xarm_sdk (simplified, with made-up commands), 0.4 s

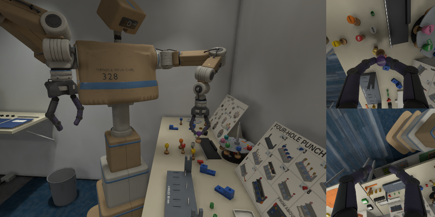R 345 -250 1089, 1 0 -100, -57 82 0, 40, tips 0 -29 146, 0 28 147. L 296 346 937, 1 1 -100, 56 83 1, 18, tips 0 19 145, 0 -16 146. Base. Camera 973 -206 1291, -87 43 -26, 44 90 1
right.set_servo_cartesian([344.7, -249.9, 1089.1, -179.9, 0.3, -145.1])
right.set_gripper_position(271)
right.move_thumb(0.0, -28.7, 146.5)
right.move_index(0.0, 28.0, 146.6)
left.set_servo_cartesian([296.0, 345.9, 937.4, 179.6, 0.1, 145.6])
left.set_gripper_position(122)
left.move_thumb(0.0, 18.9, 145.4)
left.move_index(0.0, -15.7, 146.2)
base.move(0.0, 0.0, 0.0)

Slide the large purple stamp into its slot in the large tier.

right.set_servo_cartesian([344.5, -249.3, 1089.3, -179.9, 0.3, -145.1])
right.set_gripper_position(273)
right.move_index(0.0, 28.4, 146.8)
left.set_servo_cartesian([267.0, 458.1, 963.0, 179.5, -0.1, 141.3])
left.set_gripper_position(23)
left.move_thumb(0.0, 6.7, 141.0)
left.move_index(0.0, 2.7, 138.5)
